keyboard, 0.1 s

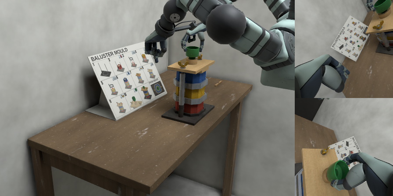R 196 299 1360, -4 100 2, -100 -4 3, 52, tips 13 7 104, 20 71 105, 5 71 105, -8 36 48. L 33 278 1082, -1 100 1, 61 1 -79, 0, tips 18 -37 68, 14 -41 104, 5 -37 63, -8 -34 55. Base. Camera 598, 0 36 93, 100 0 0

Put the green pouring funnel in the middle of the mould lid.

R> x15
